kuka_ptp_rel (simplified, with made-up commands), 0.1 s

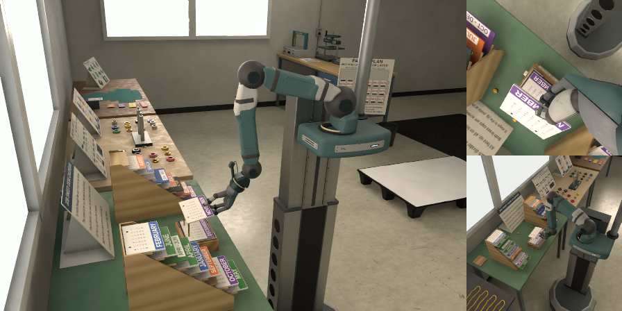R joints 103 67 121 -46 170, -62 -470 977, -12 -96 -26, -8 27 -96, 0, tips 15 39 123, 21 54 124, 4 54 125. Torso joints 918. Base. Camera 1231 -821 1750, -87 31 -38, 32 95 2

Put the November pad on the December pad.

PTP_REL {A1 -0.04, A2 0.48, A3 -0.25, A4 -0.22, A5 0.03}
